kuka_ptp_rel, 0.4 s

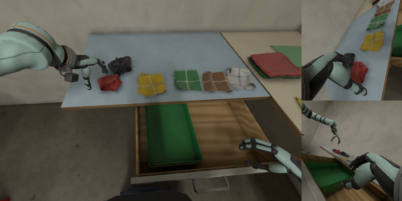R joints -40 37 38 137 144 -60 -37, 280 -312 177, 29 62 -73, 75 33 57, 39, tips 13 14 105, 18 65 105, 4 66 105. L joints 89 73 -62 116 92 -69 57, 560 149 246, 3 -3 -100, -85 52 -4, 75, tips 12 5 105, 18 -83 106, 4 -83 106. Torso joints 128. Base. Head -5 38. Camera 224 -8 568, 57 -7 -82, -8 -100 2

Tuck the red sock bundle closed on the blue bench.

R: PTP_REL {A1 10.83, A2 22.21, A3 1.03, A4 -8.10, A5 -2.92, A6 1.00, A7 9.62}
R: GRIP(42.0)
L: PTP_REL {A1 2.59, A2 -5.69, A3 -3.50, A4 -5.47, A5 -4.75, A6 -7.04, A7 14.80}
L: GRIP(80.6)
L: SET_thumb({thumb_x -0.1, thumb_y 3.8, thumb_z -1.1})
L: SET_index({index_x 0.1, index_y -4.0, index_z -1.0})
L: SET_middle({middle_x -0.1, middle_y -3.9, middle_z -0.9})
